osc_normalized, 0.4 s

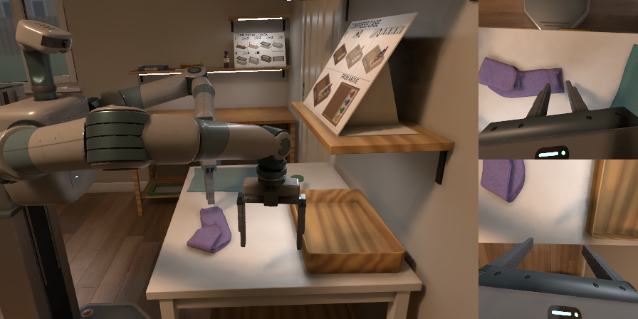R 691 -274 113, -1 1 -100, 99 -12 -1, 128. L 508 104 55, 2 -9 -100, -21 97 -9, 40. Base. Camera 622 -1011 594, 0 94 -33, 100 -1 -3

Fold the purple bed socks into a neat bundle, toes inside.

[-0.001, 0.002, 0.001, 0.000, 0.000, 0.000, -0.99, -0.002, -0.020, -0.085, 0.001, 0.002, -0.014, 0.38, 0.000, 0.000, 0.000]
